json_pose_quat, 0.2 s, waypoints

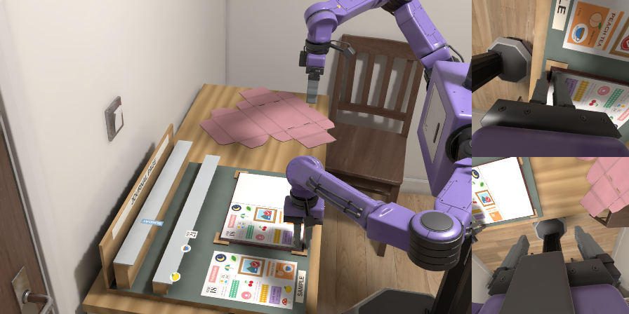R 459 -80 285, 0 0 -100, 0 -100 0, 94. L 440 284 41, -7 1 -100, 100 0 -7, 16. Base. Camera 455 1256 919, 14 -82 -55, -98 -18 2
{"right": {"position": [0.459, -0.080, 0.285], "rotation": [0.000, -1.000, 0.001, 0.000], "gripper": 0.094}, "left": {"position": [0.440, 0.284, 0.041], "rotation": [0.027, -0.705, -0.708, 0.022], "gripper": 0.016}, "base": [0.000, 0.000, 0.000]}

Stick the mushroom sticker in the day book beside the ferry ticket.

{"left": {"position": [0.440, 0.284, 0.042]}}
